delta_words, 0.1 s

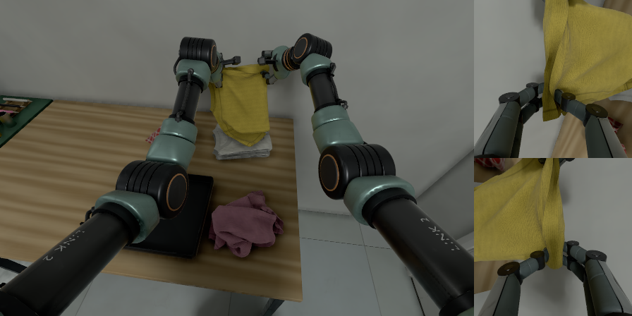R 88 375 721, -40 56 73, -9 -81 58, 0, tips 0 -8 142, 12 10 145, -12 10 145. L -56 375 698, 13 61 78, 10 78 -62, 1, tips 0 8 143, 12 -11 146, -12 -10 146. Base. Head 0 49. Camera 1442, 0 75 66, 100 0 0

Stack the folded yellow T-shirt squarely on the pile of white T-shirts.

R left 2 down 9 away 10 tipaway 1 cw 1 tipleft 1 close 1t500518489i500483492m500483492 L left 2 down 9 away 9 tipaway 1 close 1t500480489i500519491m500519490 B500500500
